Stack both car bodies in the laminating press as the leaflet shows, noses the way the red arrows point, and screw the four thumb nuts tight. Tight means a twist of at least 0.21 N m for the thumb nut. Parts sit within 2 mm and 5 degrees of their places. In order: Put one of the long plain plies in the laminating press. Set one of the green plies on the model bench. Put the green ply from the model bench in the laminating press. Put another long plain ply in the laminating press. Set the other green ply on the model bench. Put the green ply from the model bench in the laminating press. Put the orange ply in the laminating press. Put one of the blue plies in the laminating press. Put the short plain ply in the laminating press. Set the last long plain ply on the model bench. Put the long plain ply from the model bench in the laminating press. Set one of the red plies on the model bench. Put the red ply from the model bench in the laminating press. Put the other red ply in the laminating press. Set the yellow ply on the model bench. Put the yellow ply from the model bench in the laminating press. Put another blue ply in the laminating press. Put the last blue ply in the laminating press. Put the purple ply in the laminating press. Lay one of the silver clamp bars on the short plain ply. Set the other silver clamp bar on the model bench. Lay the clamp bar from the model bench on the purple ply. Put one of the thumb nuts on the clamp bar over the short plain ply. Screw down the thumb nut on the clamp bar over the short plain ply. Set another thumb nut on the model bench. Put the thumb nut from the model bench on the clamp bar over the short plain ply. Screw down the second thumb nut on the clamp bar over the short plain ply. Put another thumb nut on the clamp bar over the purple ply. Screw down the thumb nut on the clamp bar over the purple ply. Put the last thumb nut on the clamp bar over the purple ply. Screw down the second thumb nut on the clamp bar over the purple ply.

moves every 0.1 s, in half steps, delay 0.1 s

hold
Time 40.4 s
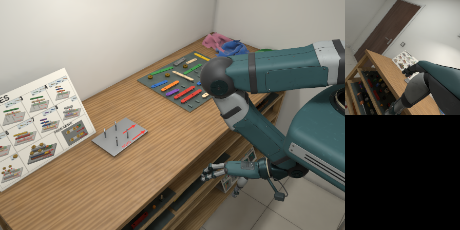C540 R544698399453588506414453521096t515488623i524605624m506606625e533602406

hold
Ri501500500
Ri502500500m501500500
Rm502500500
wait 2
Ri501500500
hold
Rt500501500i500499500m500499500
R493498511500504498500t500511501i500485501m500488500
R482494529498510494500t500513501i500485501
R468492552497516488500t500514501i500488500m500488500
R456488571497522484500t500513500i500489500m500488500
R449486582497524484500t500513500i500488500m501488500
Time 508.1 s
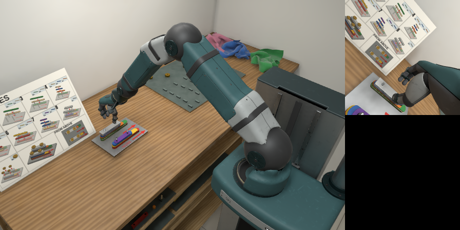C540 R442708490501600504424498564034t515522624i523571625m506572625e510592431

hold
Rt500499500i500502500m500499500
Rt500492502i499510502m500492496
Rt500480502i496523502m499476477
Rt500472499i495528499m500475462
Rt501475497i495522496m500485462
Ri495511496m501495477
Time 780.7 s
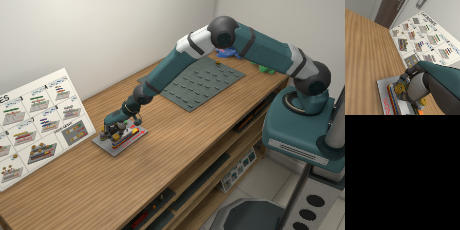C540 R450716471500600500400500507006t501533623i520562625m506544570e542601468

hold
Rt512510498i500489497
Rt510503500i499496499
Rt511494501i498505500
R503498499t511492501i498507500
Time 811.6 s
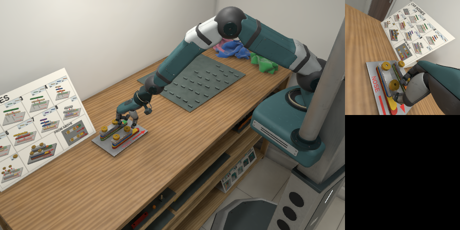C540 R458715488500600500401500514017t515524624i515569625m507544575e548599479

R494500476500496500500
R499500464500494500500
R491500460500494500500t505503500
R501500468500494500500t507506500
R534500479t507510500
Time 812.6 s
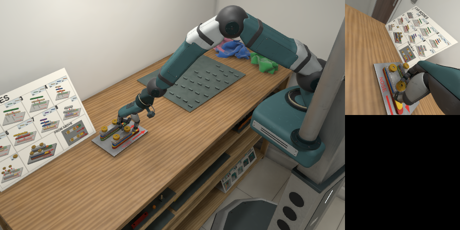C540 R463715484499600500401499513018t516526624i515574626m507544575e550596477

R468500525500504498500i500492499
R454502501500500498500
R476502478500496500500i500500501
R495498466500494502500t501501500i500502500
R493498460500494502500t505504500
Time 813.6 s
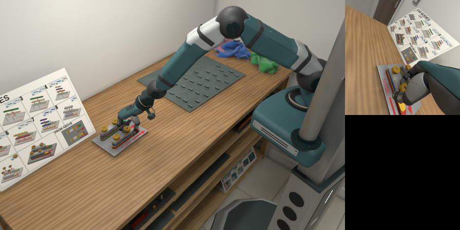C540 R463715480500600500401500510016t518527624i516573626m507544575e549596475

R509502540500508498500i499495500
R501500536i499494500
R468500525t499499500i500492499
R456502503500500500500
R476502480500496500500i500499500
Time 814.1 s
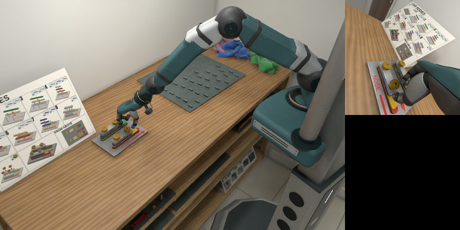C540 R459715487500600500401500514015t515525624i515568625m507544575e549598478

R495498466500494502500i500502500
R491498460500494502500t504504500
R501498466500496502500t506506500i500501500
R534498479t506509499
R546498499500500500500t504509499
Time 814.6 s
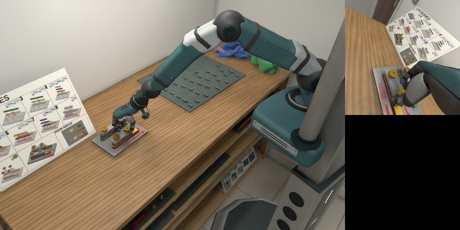C540 R460715479500600500400500510017t516524624i515569625m507544575e548597475

R524500522500504500500t500502500
R505502534500506498500t499499500
R509502540500508498500t498498500
R501500536i500494499
R468500525i500492499
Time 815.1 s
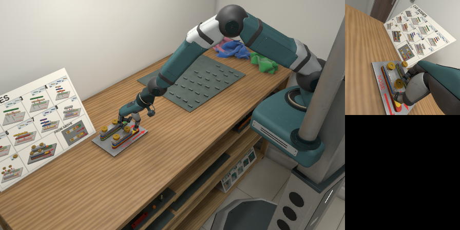C540 R463715485500600500401500514018t516526624i515574626m507544575e549596477

R456502503
R476502480500496500500i500499500
R495498466500494502500i500502500
R491496460500494502500t505503500
R501498466500496500500t507505500
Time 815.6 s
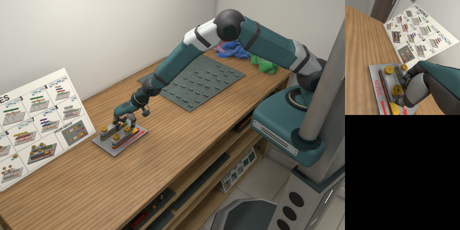C540 R457715482500600500401500511023t511518625i515568625m507544575e547600476

R534500477t507509499
R546498499t504509499
R524498522500504500500t500502500
R505500534500506500500t498499500
R509504540500508500500i500495500
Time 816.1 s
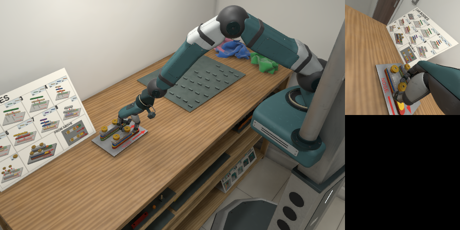C540 R462715481500600500401500511017t517527624i516573626m507544575e549596475

R501500536i499494499
R468500525i499492499
R456502503i500494499
R476502480500496500500i500499500
R495498466500494500500t501501500i500502500
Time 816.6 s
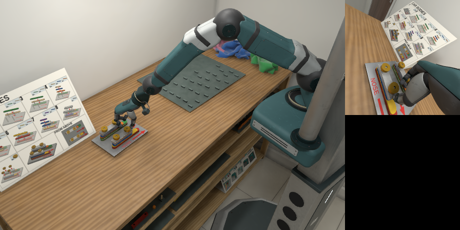C540 R457716487500600500401500514018t513522624i515567625m507544575e548599478

R491498460500494500500
R501498466500496500500t505506500
R534498477t506509500
R546498499t504509499
R524498522500504502500t500502500
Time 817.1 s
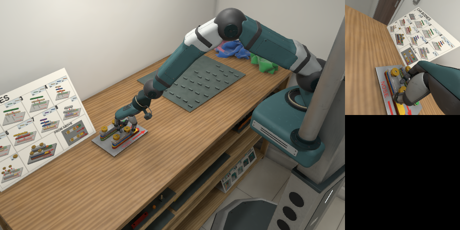C540 R462715479500600500400500510016t517526624i515570625m507544575e549596475

R505502536500506500500t499499500
R509504542500508498500i500495500
R509502534t499498500i500494500
R490500522i500492499
R478500508i500493499
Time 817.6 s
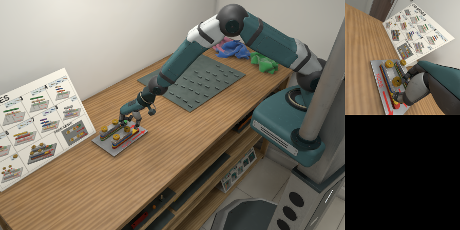C540 R463715487500600500401500514016t515525624i515569626m507544575e549596478

R484500502i500499500
Ri500502500
hold
hold
R484502502
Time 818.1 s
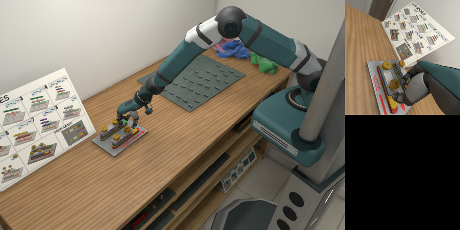C540 R461715487500600500401500514016t515525624i515568625m507544575e549598478

R472504501
R484504486500498500500
R499500470500496502500
R499498460500494502500t503502500
R491498462500494500500t506504500
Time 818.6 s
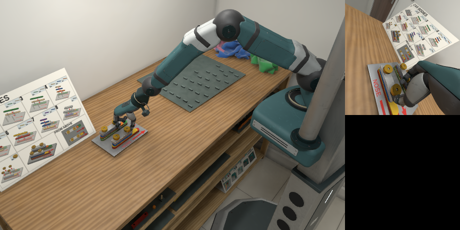C540 R458716484500600500401500512020t510521624i515569625m507544575e547600477

R515500472t508507500
R544500487t506510499
R538498511500502500500t502505499
R513498530500506500500t499500500
R505502540500508500500t498498500
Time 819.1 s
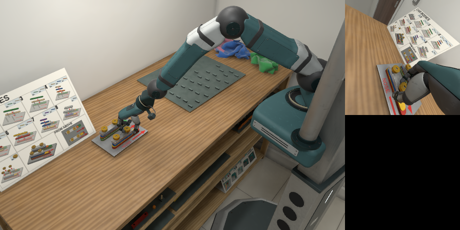C540 R463715480500600500401500510016t517527624i515573626m507544575e549596475

R509502540500506500500i500494499
R487500530500504500500i500493499
R456500515i500492499
R462500491500498498500i500498500
R489500472500494500500i500501500
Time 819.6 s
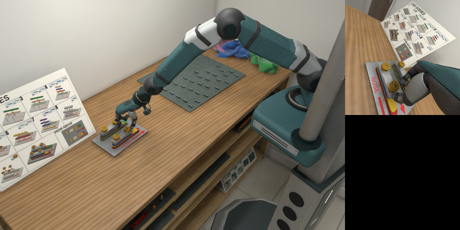C540 R458716487500600500401500514017t515523624i515567625m507544575e548599478

R495498462500494502500
R491500462500494502500t505505500
R515500472500496500500t506508500
R546498487t505510499
R538498511500502500500t501505499
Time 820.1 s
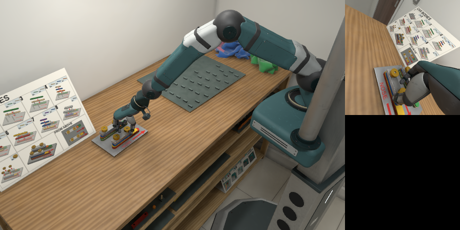C540 R461716479500600500400500509015t517526625i515568625m507544575e549597475

R511498530500506500500t499500500
R505502540500508500500t498498500
R511502540500508500500
R487500532i499494499
R456500515i500493499
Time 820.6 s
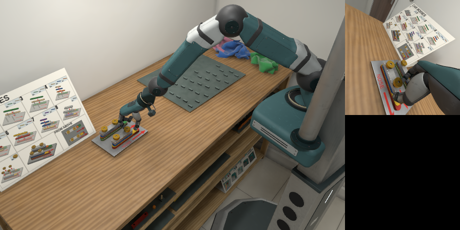C540 R462715487499600500401499514017t515525624i515570625m507544575e549597478

R462502489500498498500i500497500
R489502470500494500500i500500501
R495498462500494502500
R491498462500494502500t506505500i500501500
R515498474500496500500t507507500
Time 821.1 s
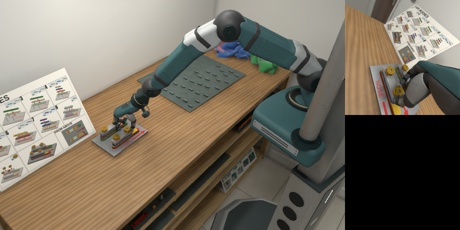C540 R457716482500600500401500511023t511518625i515568626m507544575e547600476

R544498489t506510500
R538498511500502500500t502505500
R513500528500506500500t499500500
R505502538500508500500
R509502540500506500500t498498500i500494499
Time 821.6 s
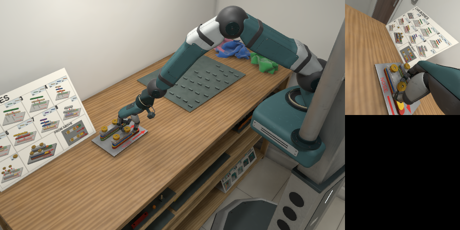C540 R462716482500600500401500512017t516526625i515573626m507544575e549596476

R487500532500504498500i500493499
R456500515i500493499
R462500489500498500500i500498500
R489500470500494502500i500501500
R497498462500494502500
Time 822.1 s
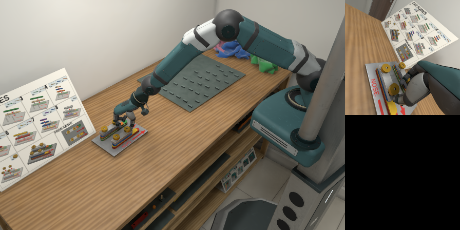C540 R458716485500600500401500512020t511521625i515567625m507544575e547600477

R491500464500494500500t505505499
R515500474t507508499
R546498487t506510498
R538498509500502502500t502505499
R511500530500506500500t499500500
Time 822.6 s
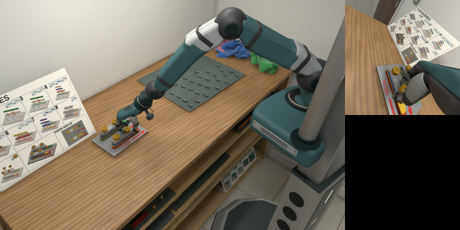C540 R463715479500600500400500510015t517527624i515570625m507544575e549597475

R505502540500508498500t498498501
R509502540500506500500i499495500
R487500530500504500500i500493499
R456500515i500492499
R462500491500498500500i500498500
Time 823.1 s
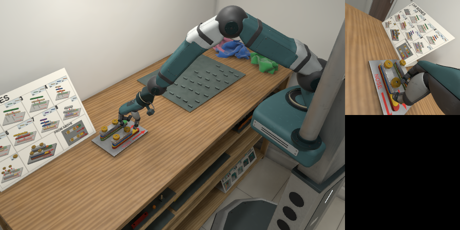C540 R461715487500600500401500514016t516525625i515568625m507544575e549597478

R489502472500494500500i500501500
R497498462500494500500i500502500
R491498462500494500500t505505499
R515500472t506507499
R544500487t506510499
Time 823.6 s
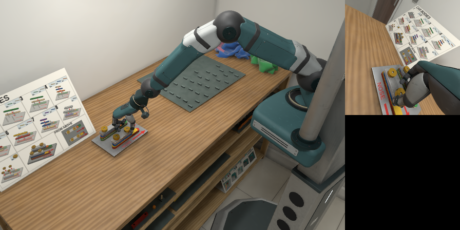C540 R457716480501600500400501510022t513519625i515568625m507544575e547600476

R538498511500502502500t502504499
R513498530500506500500t499500500
R505502538500508500500
R509502542500508500500i499495499
R487500534i499493499
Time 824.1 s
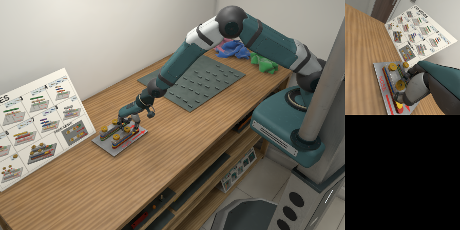C540 R463716485499600500401499513018t516526624i515573626m507544575e549596478

R456500517i500492499
R462500489500498498500t500499500i500498500
R489500470500494500500i501501500
R497498462500494502500i500502500
R493498462500494500500t506504500
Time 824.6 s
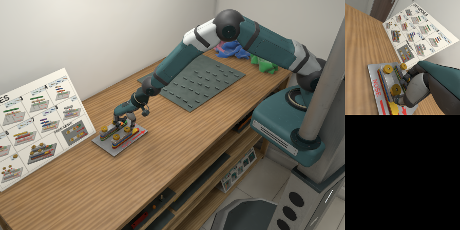C540 R458716483500600500401500511022t509519624i515568625m507544575e547600477

R515500470500496500500t508507500
R544500487t506510499
R538498511500502502500t502505500
R513498530500506500500t499500500
R505502538500508498500i500497500
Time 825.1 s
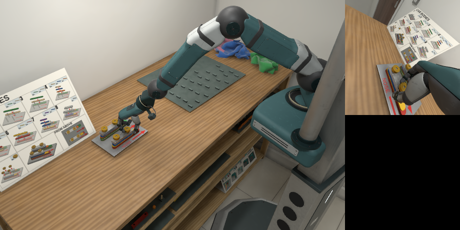C540 R463715480499600500401499510016t517527624i516572626m507544575e549596475

R509502542500508498500t498498500i499495500
R487500534i500493499
R456500517i500492499
R462500489500498500500i500498500
R491500472500494500500i500501500
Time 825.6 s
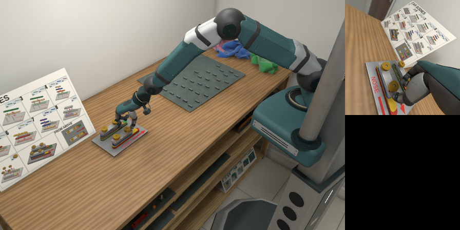C540 R457716487501600500401501514019t513522624i515567625m507544575e547600478

R505498470t503503500
R504498476500496502500t505505500
R506500492500500502500
R512500508t504507499
R512498510500502500500
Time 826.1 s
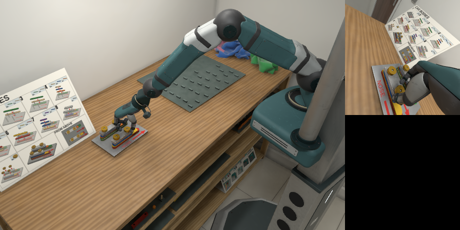C540 R459716483500600500401500511017t516524625i515568625m507544575e548598476

Rt501504499
hold
Rt499500500
Rt498499500i500496500
Rt498498500
Ri500495500
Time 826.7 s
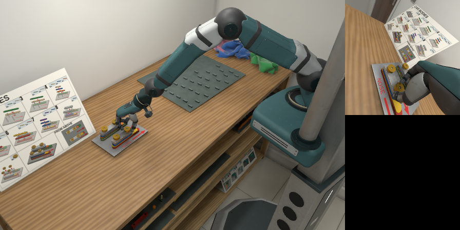C540 R460716483500600500401500512014t517526624i515568625m507544575e548598477

Rt499500500i500499500
Rt500506499i501495498m500500498
Rt500510498i501492497m500500497
Rt500505499i500495499m500500497
Rm500500497
Ri501495499m500500497
Rt500505499i501494498m500500497
Rt500506499i501493498m500500497
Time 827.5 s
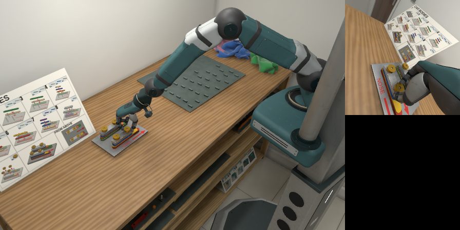C540 R460716483500600500401500512012t515527624i515565625m507544570e548598477

Rm500500497
Rm500500497
Rm500500497
Rt500507499m500500497
Ri501492499m500501498
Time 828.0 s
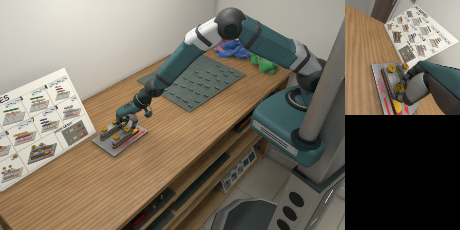C540 R460716483500600500401500512012t515527624i515565625m507544564e548598477

Ri501492498m500501498
Rt500507498
hold
Rt500508498
Ri502491498
hold
Rt500509498
Rt501513497i502488497m500500501
Rt500500499i500500499m500500502
Rt500495500i500505500
Rt496495500i504504500m500500502
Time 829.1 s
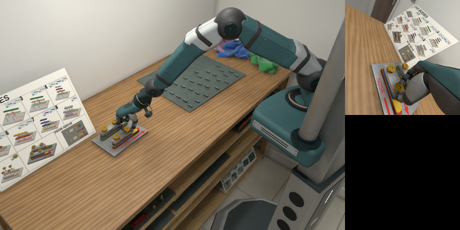C540 R460716483500600500401500512013t516527624i516566625m507545564e548598477

Rt490499500i510501500m500500502
Rt485504500i514495500m500500502
Rt486508500i513493500m500500502
Rt493509500i505492499
Rt503511500i497489498m500500502
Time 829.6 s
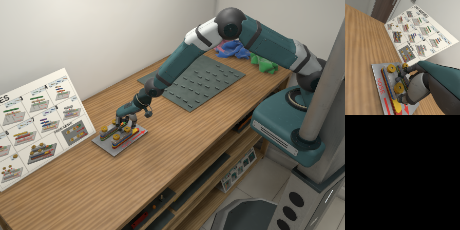C540 R460716483500600500401500512010t499529624i532563625m507545567e548598477

Rt510514499i492486497
Rt513509499i493489497
hold
Rt512508498i494490496
Rt512509498i493490496
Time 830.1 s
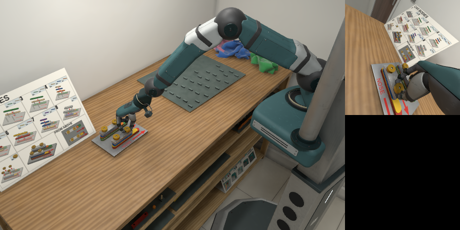C540 R460716483500600500401500512004t503533624i528559625m507545568e548598477

Rt513509497i493490495
Rt514510497i494490495
Rt514511496i494489495m500500501
Rt514512496i494488495
Rt513513496i496488496
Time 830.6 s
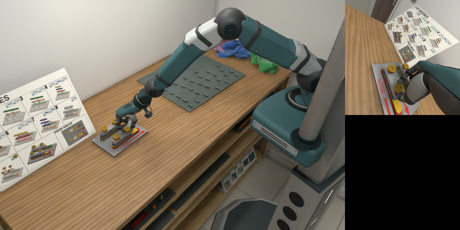C540 R460716483500600500401500511010t509529624i518563625m507545569e548598476

Rt508499500i496502500
Rt507497500i498504500
Rt505495500i498505500
Rt500496500i501503500
Rt492499500i507501500
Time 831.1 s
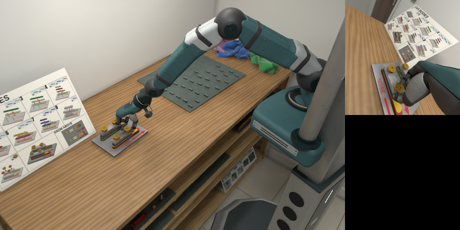C540 R460716483500600500401500512018t516524624i515568625m507545569e548598477

Rt486503500i514497500
Rt484507500i515493500
Rt490509500i510492500
Rt499510500i501490499
Rt508513499i494487497
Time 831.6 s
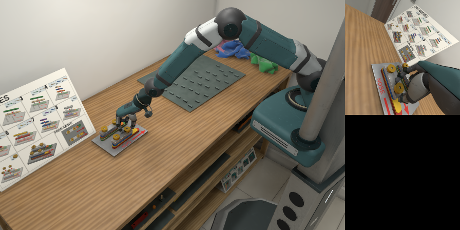C540 R460716483500600500401500512008t499530624i532561626m507545569e548598477

Rt511513498i492486495
Rt512508499i494490496
Ri494491496
Rt512507499i493491496
Rt514508498i493491496
Rt515509497i493491495
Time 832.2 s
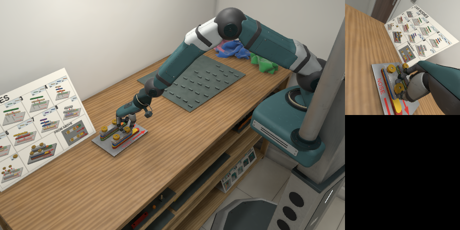C540 R460716483500600500401500511004t502533624i527559625m507545569e548598476

Rt516510497i493490496
Rt517511497i494489496
Ri495488496
hold
Rt512510498i499490497
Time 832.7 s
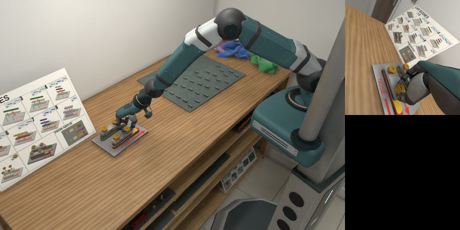C540 R460716482500600500401500511010t505529624i518563625m507545569e548598476

Rt511502499i498498499
Rt512495500i498506500
Rt511495501
Rt504497500
Rt500498500
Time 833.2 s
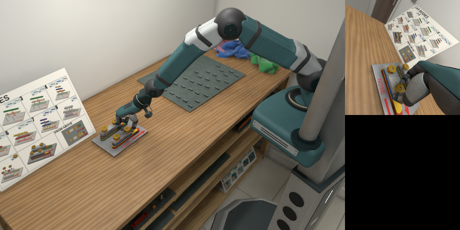C540 R460716483500600500401500512018t517524624i515568625m507545569e548598477

Rt498499500i500501500
Rt500501500i500499500
Rt500501500i500501500m500500501
Rt499501500m499500502
hold
Rt499498500i500502500m500500502
R500500500504494500500i500502500
R500500500508490500500
